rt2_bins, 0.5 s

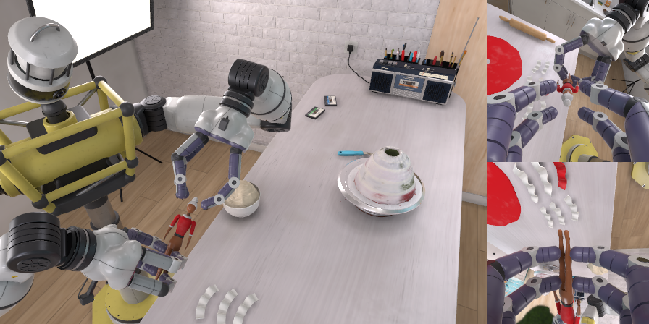R 743 54 255, -2 64 -77, -97 -20 -14, 14, tips 30 -23 211, 29 16 207, -29 19 208, -29 -24 212. L 701 182 381, 26 -74 -62, -74 -57 36, 41, tips 29 33 234, 29 -33 235, -29 -33 235, -29 33 235. Camera 1325 -69 1004, -66 42 -62, 59 81 -7

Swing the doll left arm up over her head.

0 128 128 128 128 128 128 255 128 128 128 128 128 128 128 128 128 128 128 128 140 92 97 128 130 129 203 128 128 128 128 128 128 128 128 128 128 128 128
